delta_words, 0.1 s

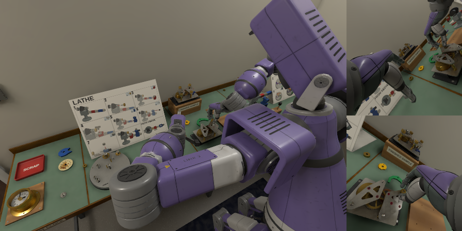R 221 637 678, 0 100 0, -37 0 93, 16, tips 16 32 124, 24 64 125, 6 62 125, -11 43 56. L 32 594 572, -2 89 46, -10 45 -89, 96, tips 15 12 123, 24 -105 124, 6 -106 125, -10 -40 66. Base. Camera 713, 0 67 74, 100 0 0

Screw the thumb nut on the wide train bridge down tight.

R right 1 away 1 ccw 26 open 3t499497500i500500500m500501500r500500500 L up 1 tipaway 0t500500500i500500500m499500500r500500500 B500500500
